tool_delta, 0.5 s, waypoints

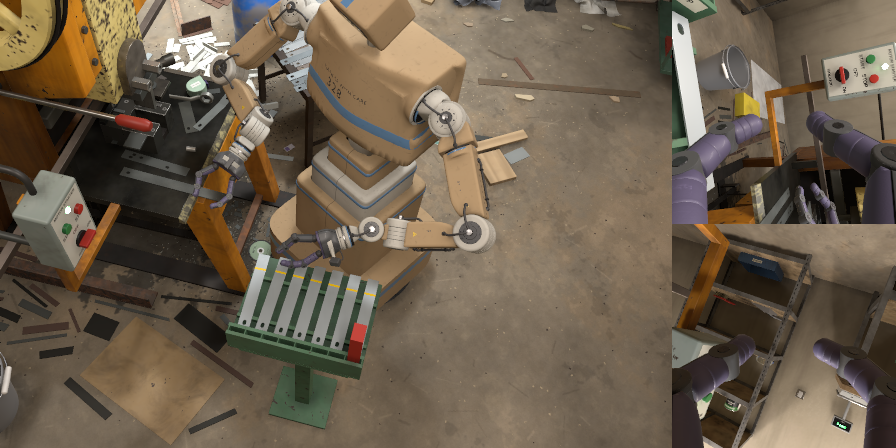R -289 1549 1121, -56 42 -72, 83 33 -45, 41, tips 0 -29 146, 0 29 147. L -59 1496 906, -95 20 -25, -24 -95 17, 31, tips 0 24 146, 0 -24 146. Base. Camera 1655, 4 83 56, 100 -5 0

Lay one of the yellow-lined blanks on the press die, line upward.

R500500500500500500501t500500500i500500500 L406464536481526472501t500501500i500500499 B500500500
